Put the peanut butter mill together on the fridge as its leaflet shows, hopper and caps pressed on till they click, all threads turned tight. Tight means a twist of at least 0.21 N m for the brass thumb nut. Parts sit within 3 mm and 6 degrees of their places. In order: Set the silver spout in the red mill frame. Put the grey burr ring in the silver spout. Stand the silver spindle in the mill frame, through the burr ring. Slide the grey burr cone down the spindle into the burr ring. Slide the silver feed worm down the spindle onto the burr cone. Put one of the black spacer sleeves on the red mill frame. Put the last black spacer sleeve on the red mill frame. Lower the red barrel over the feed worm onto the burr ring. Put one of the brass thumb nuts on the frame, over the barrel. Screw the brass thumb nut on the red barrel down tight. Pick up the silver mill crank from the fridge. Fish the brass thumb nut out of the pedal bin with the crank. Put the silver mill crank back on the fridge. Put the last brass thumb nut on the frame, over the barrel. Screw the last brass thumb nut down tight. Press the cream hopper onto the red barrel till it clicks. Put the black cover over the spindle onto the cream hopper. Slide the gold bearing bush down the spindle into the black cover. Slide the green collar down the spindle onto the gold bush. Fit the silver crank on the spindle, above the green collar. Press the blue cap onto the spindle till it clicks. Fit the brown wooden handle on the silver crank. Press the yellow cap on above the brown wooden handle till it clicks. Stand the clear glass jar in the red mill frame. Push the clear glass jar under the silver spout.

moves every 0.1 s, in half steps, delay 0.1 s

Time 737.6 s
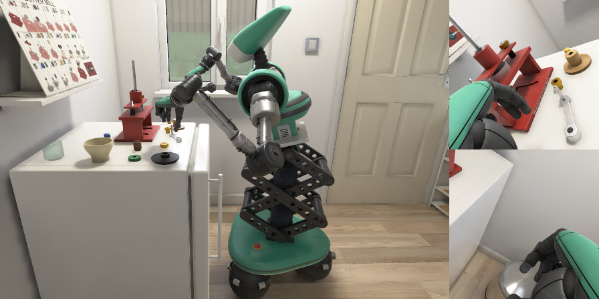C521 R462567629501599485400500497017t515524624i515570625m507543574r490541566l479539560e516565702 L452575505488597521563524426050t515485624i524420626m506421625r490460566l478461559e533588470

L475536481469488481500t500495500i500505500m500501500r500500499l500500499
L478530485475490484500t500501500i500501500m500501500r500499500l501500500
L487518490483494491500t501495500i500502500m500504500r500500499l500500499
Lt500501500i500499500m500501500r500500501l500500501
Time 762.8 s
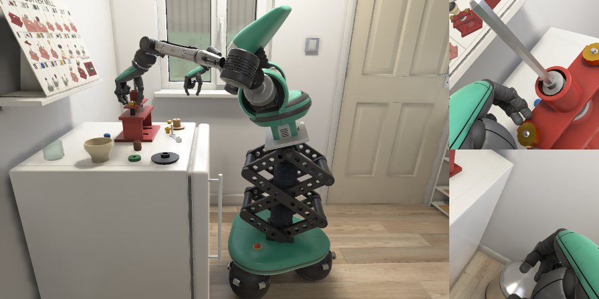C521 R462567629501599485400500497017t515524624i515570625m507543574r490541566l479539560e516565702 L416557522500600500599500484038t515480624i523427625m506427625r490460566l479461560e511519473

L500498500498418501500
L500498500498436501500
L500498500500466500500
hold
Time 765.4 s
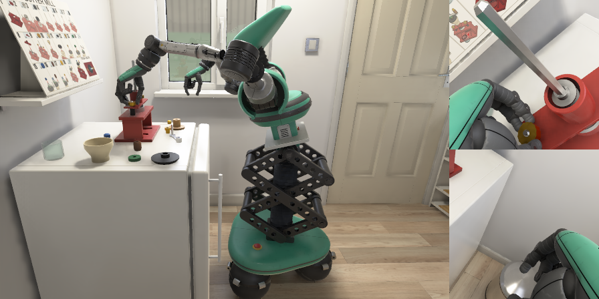C521 R462567629501599485400500497017t515524624i515570625m507543574r490541566l479539560e516565702 L416557522500600499599500488019t520471624i523437625m505438624r490460559l479461554e511520472

L501500502500574500500t495475491i498512496m500511495
L501498502500572500500t494476492i499511496m500510496l500499499
L501498502500560500500t493478492m501509496r499499499l500499499
L501498502500544500500t492479492i499511496
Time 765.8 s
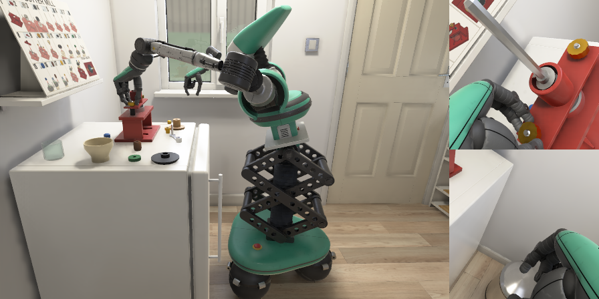C521 R462567629501599485400500497017t515524624i515570625m507543574r490541566l479539560e516565702 L416557522500600499580499440019t522471624i523436625m505438624r490459557l479459552e508524471

L501498502500534500500t490479493i499511497r499499499l500499499
L502498503500528500500t489479493r500498499
L502498503500518500500t488477492i499512496
hold
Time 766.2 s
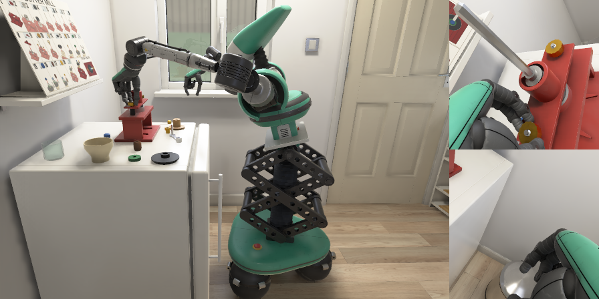C521 R462567629501599485400500497017t515524624i515570625m507543574r490541566l479539560e516565702 L416557522500600499568500427019t522471624i524436625m506438624r490458556l478458551e506524472

Lt487478491
hold
Lt485478492i498511497
Lt494489497i499505498m500504498
Lt501500500i501500500m500501500
Lt500501500i501499500m500499500
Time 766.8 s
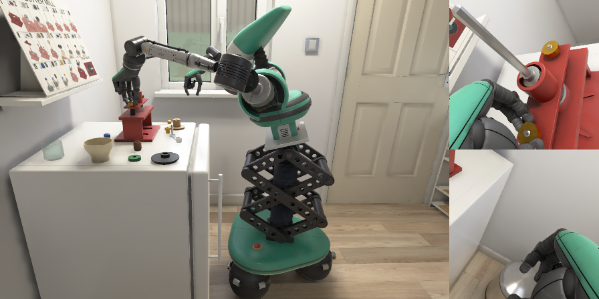C521 R462567629501599485400500497017t515524624i515570625m507543574r490541566l479539560e516565702 L416557522500600499568499426020t523472624i524436625m505438625r490457556l478458551e506524472

Lt500501500i500498500m500498500
Lt499502500i500498500m500498500
Lt499502500i500497500m500497500
Lt496507500i500494500m500491500r500502504l500501503
Lt495505500i500494500m501490500r500501504
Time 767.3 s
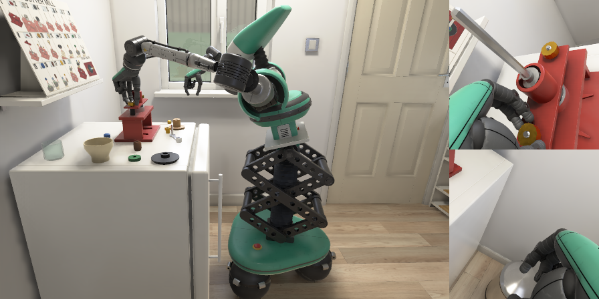C521 R462567629501599485400500497017t515524624i515570625m507543574r490541566l479539560e516565702 L416557522500600499567499426026t522475624i524433625m505434625r490457556l478458551e506524472

Lt494504500m501493500r500502507l501502506
Lm501498500
Lr500500504l500500503
Lt498500500r500500502l500500502
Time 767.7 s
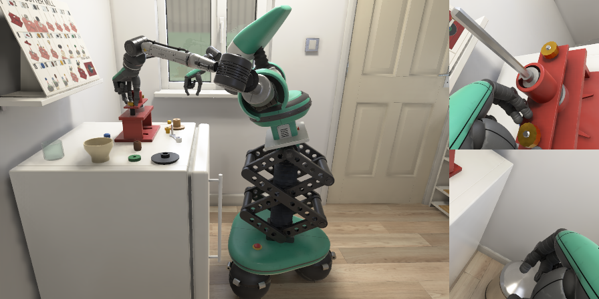C521 R462567629501599485400500497017t515524624i515570625m507543574r490541566l479539560e516565702 L416557522500600499567499426038t516480624i524428625m506426625r490459563l479461557e506524472

L500500500i500499500r500500502l500500502
Ll501501502
hold
L500496500r500501501
L500480500
L499462498
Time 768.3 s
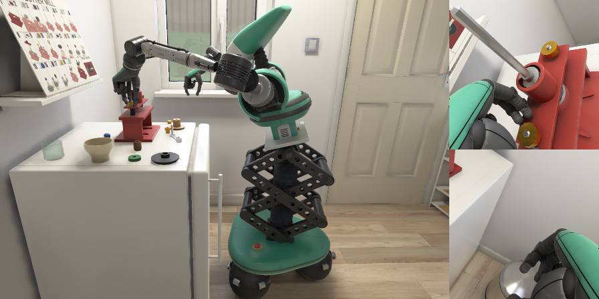C521 R462567629501599485400500497017t515524624i515570625m507543574r490541566l479539560e516565702 L416556522500600499567499426038t515480624i524427625m507426625r490460566l479461559e506524473

L493450495
L487450487
L484468477
L488492469
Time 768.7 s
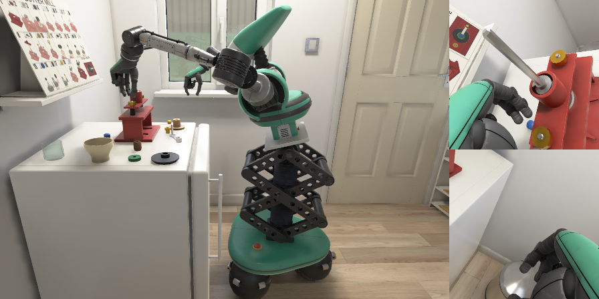C521 R462567629501599485400500497017t515524624i515570625m507543574r490541566l479539560e516565702 L414547521500600499567499426038t515480624i524427625m507426625r490460566l479461559e504520475

L498514468
L507522477
L508518488
hold
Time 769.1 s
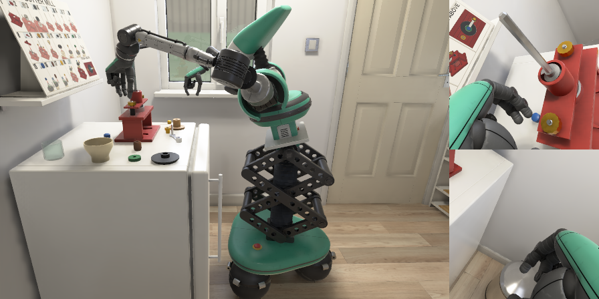C521 R462567629501599485400500497017t515524624i515570625m507543574r490541566l479539560e516565702 L414550515500600499567499426038t515480624i524427625m507426625r490460566l479461559e506523473

hold
hold
L494504479503494498500t500507500i500493500m500494500
L485508456506484495500t500512500i500488500m500488500
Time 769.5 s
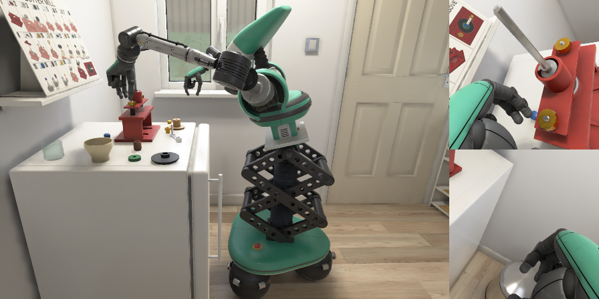C521 R462567629501599485400500497017t515524624i515570625m507543574r490541566l479539560e516565702 L414550515500600499567499426038t515480624i524427625m507426625r490460566l479461559e506523473

L474518431508476491500t500517500i499483500m500483500
L468528421510472490500t500518500i499482500m500482500
L467540416513468490500t500519500i500482500m500482500
L468546415515466490500t500516499i500486499m500485500
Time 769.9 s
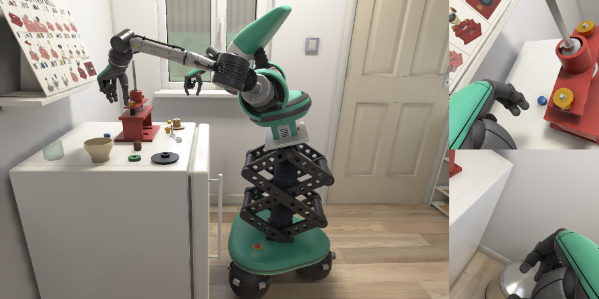C521 R462567629501599485400500497017t515524624i515570625m507543574r490541566l479539560e516565702 L408556500507599508580499441083t515502624i524403625m507404625r490460566l479461559e504525473

L473550414517466492500
L477550413515466493500
L482548412515466493500
L487542413515466493500
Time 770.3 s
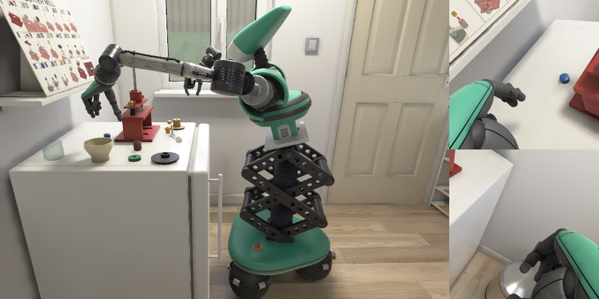C521 R462567629501599485400500497017t515524624i515570625m507543574r490541566l479539560e516565702 L403565485509598519591500458096t515511623i524396624m507395625r490460566l479461559e502530473

L491534421513472494500
L495524435510478497500
L497512461506486501500
hold
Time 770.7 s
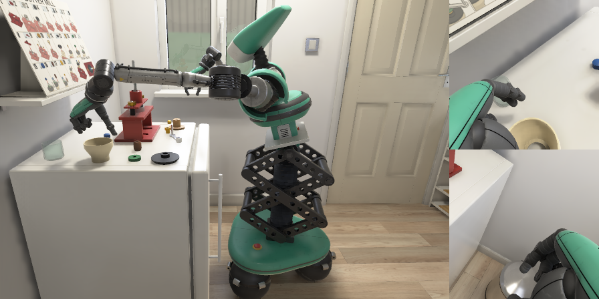C521 R462567629501599485400500497017t515524624i515570625m507543574r490541566l479539560e516565702 L402571470508595530597500477096t515512623i524396624m507395625r490460566l479461559e500533473

hold
hold
hold
L503514500t500499500i500502501m500501500
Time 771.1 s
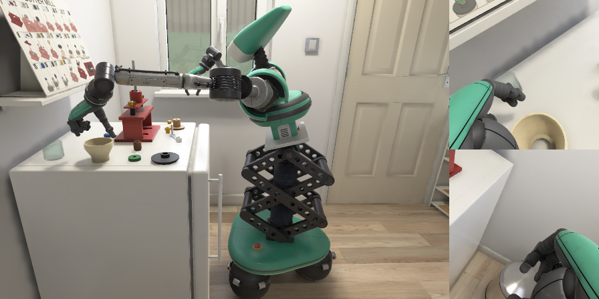C521 R462567629501599485400500497017t515524624i515570625m507543574r490541566l479539560e516565702 L402571470507595530597500477096t515512623i524396624m507395625r490460566l479461559e501533472

L507530502t500494502i500505502m500504501r500500499l500500499
L507540502t500498501i500502501m500502500r500499500l500500501
L503536500l500500501
L500524500r500500501l500500501
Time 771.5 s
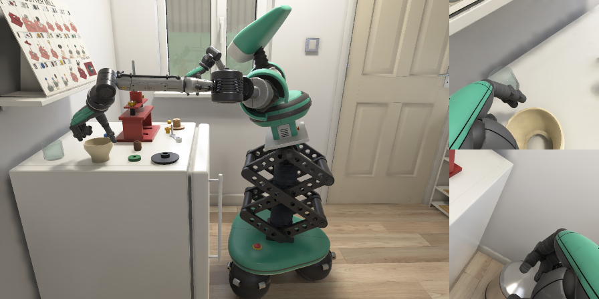C521 R462567629501599485400500497017t515524624i515570625m507543574r490541566l479539560e516565702 L403578470507595530597500477096t515509624i524398626m507397625r490459566l479461560e502536471

Li500499500
hold
hold
hold
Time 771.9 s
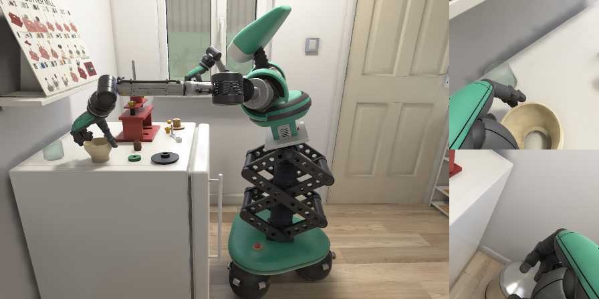C521 R462567629501599485400500497017t515524624i515570625m507543574r490541566l479539560e516565702 L402579470507595530597500477096t515509624i524397625m507397625r490460566l479461560e502536470

Lt500496500i500501500m500503500
Lt500494500i500503500m500505500
Lt500494500i500503500m500505500
Lt500494500i500504500m500505500
Lt500494500i500504500m500505500
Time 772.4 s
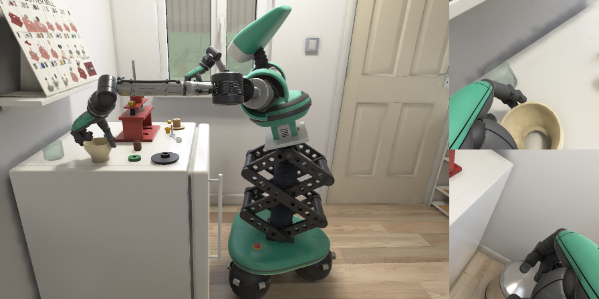C521 R462567629501599485400500497017t515524624i515570625m507543574r490541566l479539560e516565702 L402579470507595530597500477087t515503624i524401626m507402625r490460566l479461560e502536471

Lt500494500i500504500m500505500
Lt500498500i500499500m500501500
Lt501481501i500507501m500508500r500500498l500500498
Lt502463498i499517502m499517499r500500497l501500497
Lt503450491i499525501m499525497
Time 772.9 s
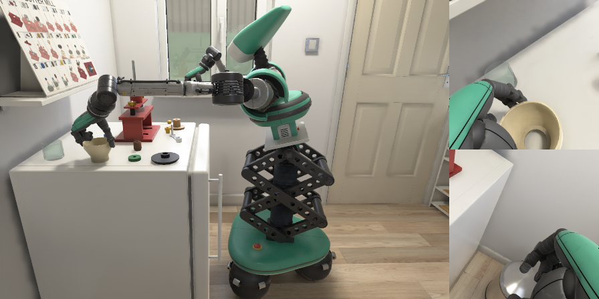C521 R462567629501599485400500497017t515524624i515570625m507543574r490541566l479539560e516565702 L402579470507595530597500477079t515498624i524403626m507404625r490460565l479461559e502536471

L501496502t503453491r500500497l501499497
L502482503t503452490i498524500m500526496r500500497
L505462506l500500497
L512444521500498500500r500500497l500500498
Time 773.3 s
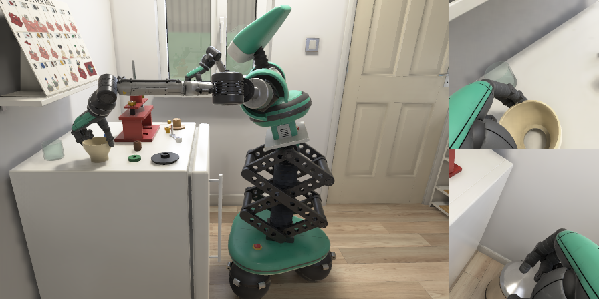C521 R462567629501599485400500497017t515524624i515570625m507543574r490541566l479539560e516565702 L403577470507595530597500477077t515497625i524404626m506405625r490460562l479460556e503535470

L520434538
L528424552m500526497r500500497l500499498
L532416559499498498500
L533408561
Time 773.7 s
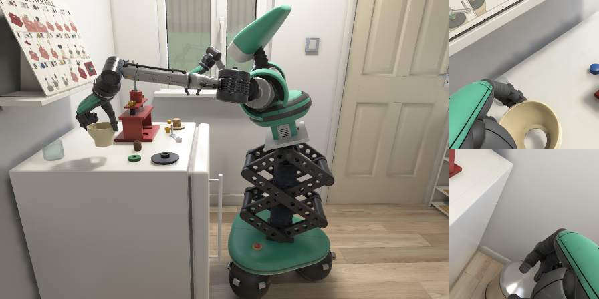C521 R462567629501599485400500497017t515524624i515570625m507543574r490541566l479539560e516565702 L407564478506595530598500478077t515497625i524404626m506405625r491460559l479460553e509533468

L532404559502496499500t502453491r499499498l500499498
L529402556
L527402553500498500500
L525400551500498500500r500498499l500499499
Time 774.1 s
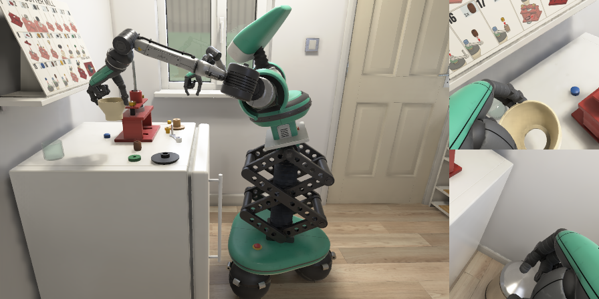C521 R462567629501599485400500497017t515524624i515570625m507543574r490541566l479539560e516565702 L413542491506595530598500481077t515497625i524404626m506405625r490459557l478459551e512528469

L523400551500496500500
L517400553
L514400556499498498500
L510404564499498498500
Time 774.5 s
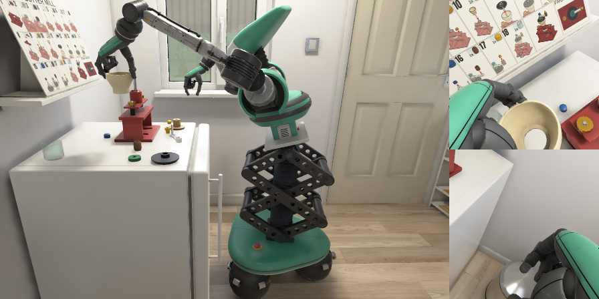C521 R462567629501599485400500497017t515524624i515570625m507543574r490541566l479539560e516565702 L416525500505595530599500483077t515497625i524404626m506405625r490458556l478458551e511517474

L506410572500496500500
L499424582
L495436591500498500500
L491456601500498500500
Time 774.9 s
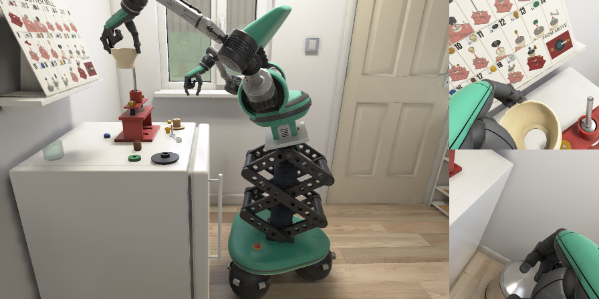C521 R462567629501599485400500497017t515524624i515570625m507543574r490541566l479539560e516565702 L417508515505595529599499485077t515497625i524404626m506405625r490458556l478458550e508506484

L491472604500496500500
L490488597
L492494580
L496500547
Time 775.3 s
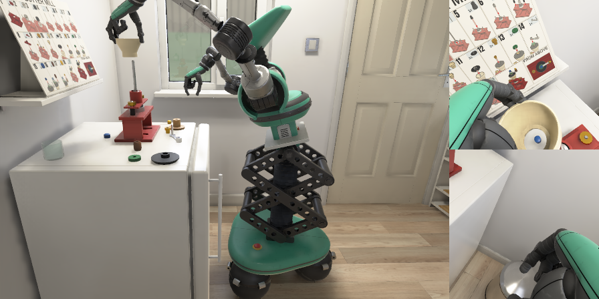C521 R462567629501599485400500497017t515524624i515570625m507543574r490541566l479539560e516565702 L415503535505596529599499486077t515497625i524404626m506405625r490458556l478458550e505500492

hold
L500500500
hold
hold
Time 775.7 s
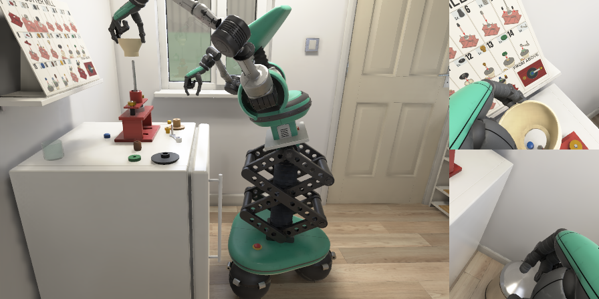C521 R462567629501599485400500497017t515524624i515570625m507543574r490541566l479539560e516565702 L415503539505595529599499487077t515497625i524404626m506405625r490458556l478458550e505499493

L506518501501500502500
L509540498500500503500
L509564495
L503578498
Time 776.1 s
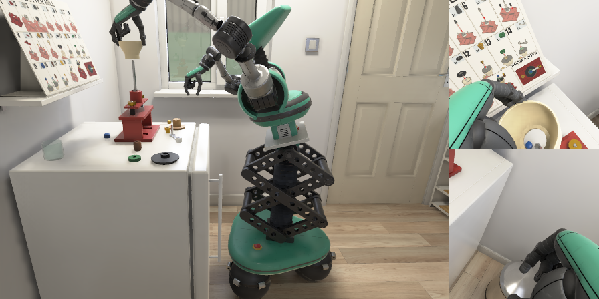C521 R462567629501599485400500497017t515524624i515570625m507543574r490541566l479539560e516565702 L416508539504596529599500487077t515497625i524405626m506405625r490458556l478458550e507502488

L500588500
L500590500
L500578500
L502562499
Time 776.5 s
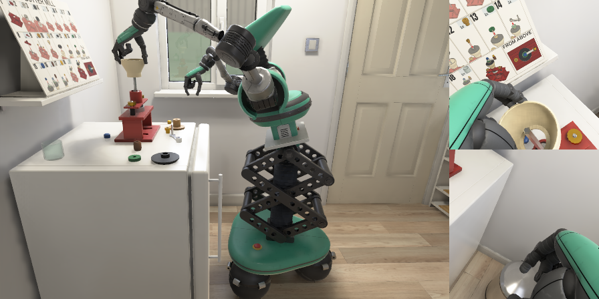C521 R462567629501599485400500497017t515524624i515570625m507543574r490541566l479539560e516565702 L416526539504596529599500487077t515497625i524405626m506405625r490458556l478458550e509509481

L503536500
hold
L501500502
hold
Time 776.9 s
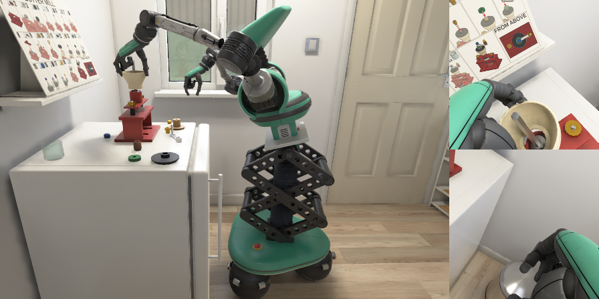C521 R462567629501599485400500497017t515524624i515570625m507543574r490541566l479539560e516565702 L416532539504596529599500487077t515497625i524405626m506405625r490458556l478458550e509511479

hold
L500504500499500498500
L500510500498500497500
L498512501
L498510501
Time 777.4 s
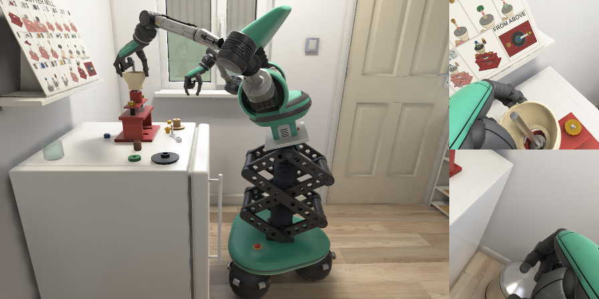C521 R462567629501599485400500497017t515524624i515570625m507543574r490541566l479539560e516565702 L416534539505596528599499487077t515497625i524405626m506405625r490458556l478458550e508510479

L497508500
L499508498
L499508498
L500510500
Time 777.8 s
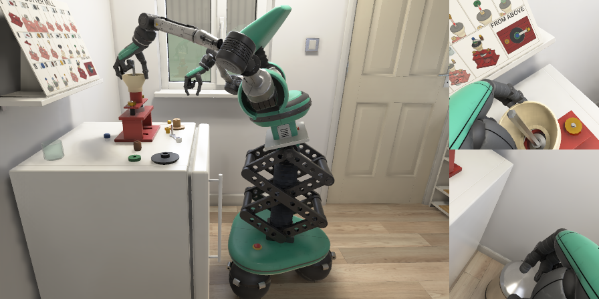C521 R462567629501599485400500497017t515524624i515570625m507543574r490541566l479539560e516565702 L415536539505596528599499487077t515497625i524405626m506405625r490458556l478458550e508511479

L500514500
L501520502
L503524500
L502524499
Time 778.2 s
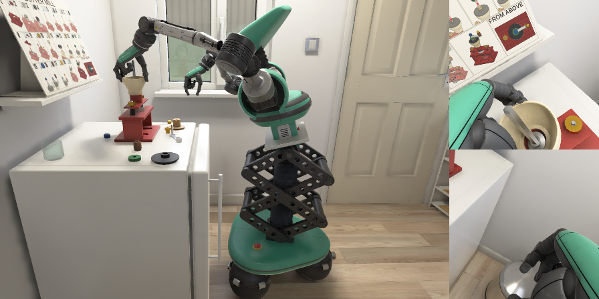C521 R462567629501599485400500497017t515524624i515570625m507543574r490541566l479539560e516565702 L415539539505596528599499486077t515497625i524405626m506405625r490458556l478458550e508512478

L499532498
L499540498
L499540498t503452490m500525497r500499500
hold
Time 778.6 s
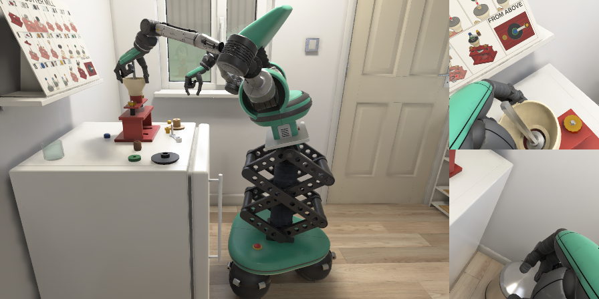C521 R462567629500599485400500497017t515524624i515570625m507543574r490541566l479539560e516565702 L416539539503596529599501486077t516496625i524405626m506404625r490458556l478458550e509513477

L497538500
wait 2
L497528500
L497518500
L497508500
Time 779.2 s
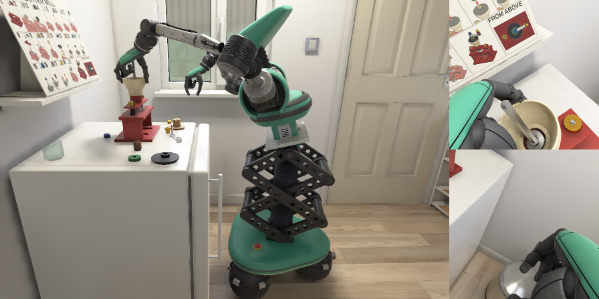C521 R462567629501599485400500497017t515524624i515570625m507543574r490541566l479539560e516565702 L416539539504596529599500486077t516496625i525404625m507404625r490457556l478458550e508513478

L498500501
L500494500499500498500
L499490498
hold
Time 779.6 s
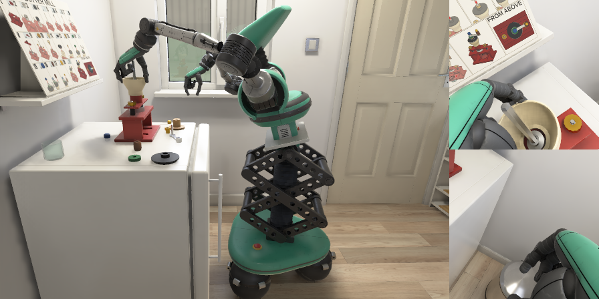C521 R462567629501599485400500497017t515524624i515570625m507543574r490541566l479539560e516565702 L416539539505596528599499486077t515496625i524405626m506404625r490457556l478458550e508512478

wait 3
Lt501475498i499512501m500513499
Lt500499500i500500501m500501500
Lt500501500i500499500m500499500
Lt500501500i500498500m500498500
Lt500501500i500498500m500498500
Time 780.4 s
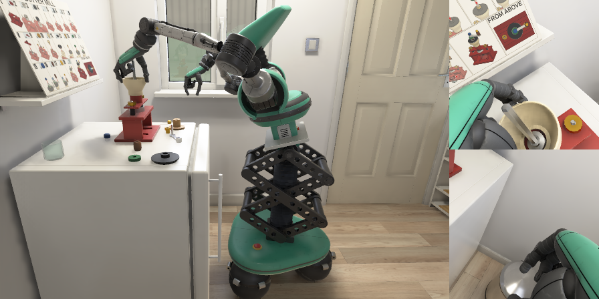C521 R462567629501599485400500497017t515524624i515570625m507543574r490541566l479539560e516565702 L415538539504596528599500486082t515500624i524403626m506403625r490457556l478458550e508512478

Lt500501500i500497500m500497500
R500500500 Lt500509499i499494499m500492500r500502503l500501503
Lt500511499i499493499m500492500r500503504
L501500502t500508499r500502507l501502506
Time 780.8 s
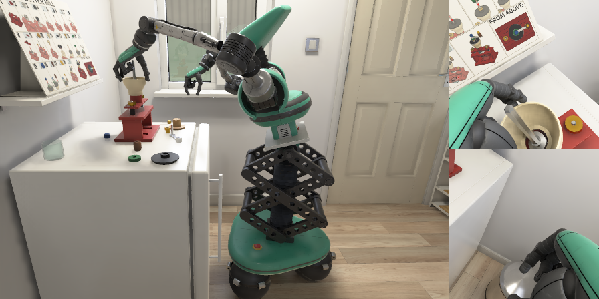C521 R462567629501599485400500497017t515524624i515570625m507543574r490541566l479539560e516565702 L415538539505596528599499486092t515504624i524398625m506397625r490458557l478459552e508512478

L501496502t500502500m500499500r500501505l500501503
L501480502i500501500m500502500r500501503l501502504
L503464498i500501500m500503500r500500502l501501503
L508460488i500501500m500503500r500500502
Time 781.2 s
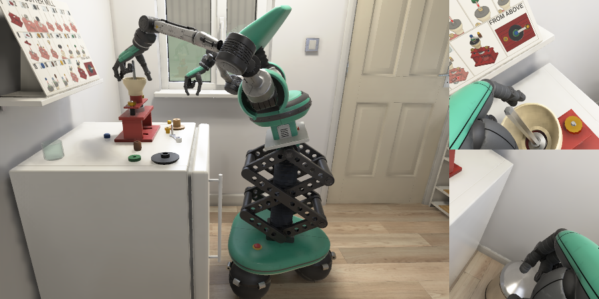C521 R462567629501599485400500497017t515524624i515570625m507543574r490541566l479539560e516565702 L415535539505596528599499486096t515510624i523397625m506395625r490460563l478461557e508510479

L514464473r500500502l500500502
L526462456r500500502
L532456447
L523450459t500499500
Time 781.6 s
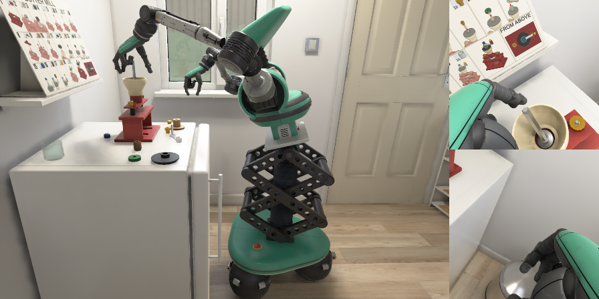C521 R462567629501599485400500497017t515524624i515570625m507543574r490541566l479539560e516565702 L420526531504596528599499487095t515509624i523402627m506397625r490460566l478461559e512512477

L508450481
L490462513
L479482535
L474514544
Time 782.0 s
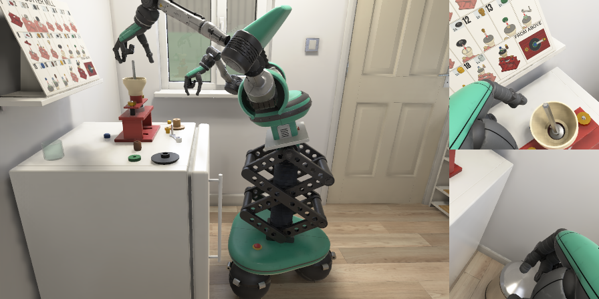C521 R462567629501599485400500497017t515524624i515570625m507543574r490541566l479539560e516565702 L420519531505596528599499486094t515508624i523402627m506397625r490460566l478461559e510508480

L475540543
L485558532
L493558521
L499538508
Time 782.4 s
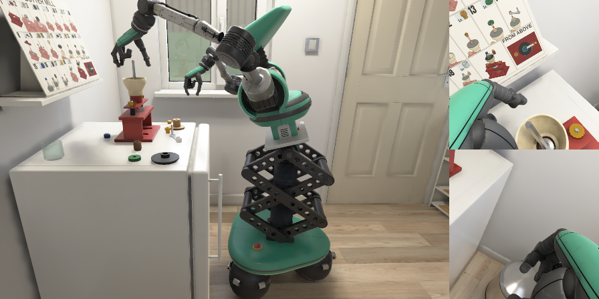C521 R462567629501599485400500497017t515524624i515570625m507543574r490541566l479539560e516565702 L416527538505596528599499486094t515508624i523402627m506397625r490460566l478461559e508508481

hold
hold
hold
L496498472497500500500t500492501i501500499m500506500
